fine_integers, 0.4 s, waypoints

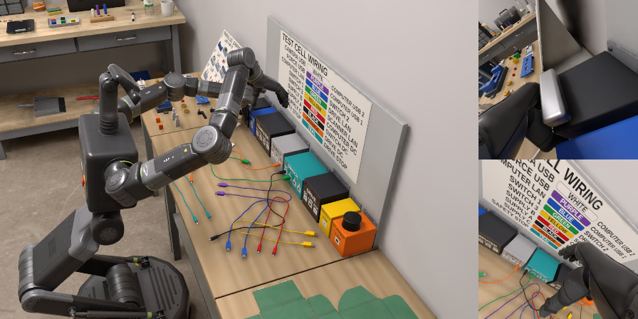R 593 -119 375, 0 0 -100, 100 0 0, 96, tips 15 -12 123, 21 106 124, 4 106 125, -13 107 122, -28 104 102. L 684 355 36, 16 4 -99, 9 -100 -2, 13, tips 17 -27 107, 17 -67 107, 7 -43 73, -10 -40 65, -21 -39 59. Base. Camera -3 -1412 1183, 28 75 -59, 93 -36 0
59285,-11901,37453,-22224,-22197,28,9600,1497,-1203,12307,2110,10563,12424,396,10631,12533,-1253,10667,12163,-2814,10435,10223,68393,35472,3572,-30971,-1390,-2497,1327,1712,-2672,10678,1729,-6679,10736,660,-4320,7343,-966,-4036,6536,-2096,-3879,5875,0,0,0

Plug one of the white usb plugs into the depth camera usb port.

59348,-11921,37398,-22224,-22197,35,9600,1492,-1200,12307,2113,10562,12425,393,10631,12533,-1256,10666,12164,-2816,10434,10224,68207,35517,4306,-30951,-1511,-2314,1469,1922,-2547,10659,1692,-6676,10711,660,-4348,7435,-973,-4033,6557,-2094,-3916,5964,-8,1,2
